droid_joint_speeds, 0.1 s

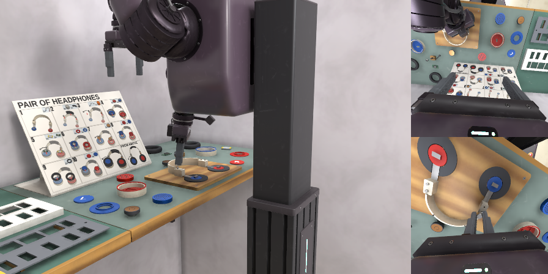R joints 91 47 -115 135 -68 -23 143, 311 -146 59, 11 5 -99, -50 87 -1, 13. L joints 147 -3 -124 91 -50 56 -172, 440 -57 341, 0 0 -100, 0 100 0, 110. Torso joints 785. Base. Camera -443 804 375, 55 -81 -20, -83 -56 -1

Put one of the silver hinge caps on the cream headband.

[-0.01, -0.07, 0.02, -0.01, -0.02, 0.00, 0.07, 1.00, 0.00, 0.01, 0.00, 0.00, 0.00, 0.00, 0.00, 0.00, 0.000, 0.000, 0.000, 0.00]
